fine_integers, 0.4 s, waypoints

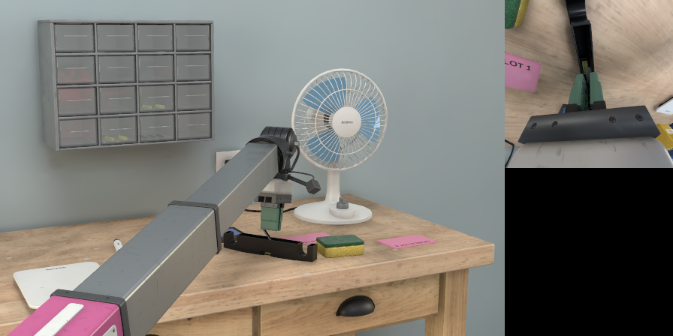R 1062 -20 949, -19 2 -98, -98 9 20, 8. Camera -470 -500 1373, 93 32 -18, 32 -95 0
106221,-1964,94871,20193,-22229,-2235,829

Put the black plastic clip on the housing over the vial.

106393,-2049,93957,20191,-21847,-2604,666
